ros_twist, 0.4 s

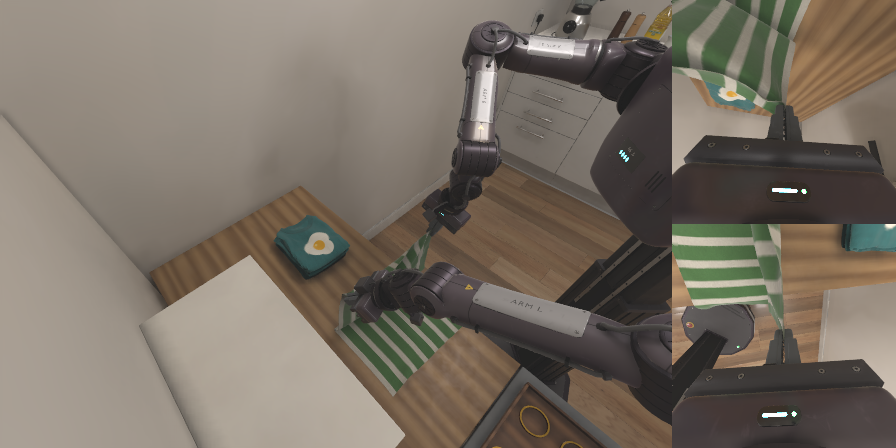R 446 -102 1025, 14 -15 -98, 67 -71 20, 2. L 677 114 1022, 54 -32 -78, 51 86 0, 2. Base. Camera 684 489 1725, 4 -66 -75, -100 -2 -3

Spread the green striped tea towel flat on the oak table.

right_twist: {linear: {x: 0.046, y: -0.055, z: 0.047}, angular: {x: 0.01, y: 0.02, z: 0.00}}
right_gripper: {position: 0.000}
left_twist: {linear: {x: 0.050, y: -0.060, z: 0.047}, angular: {x: -0.02, y: -0.05, z: 0.07}}
left_gripper: {position: 0.000}
cmd_vel: {linear: {x: 0.000, y: 0.000}, angular: {z: 0.000}}
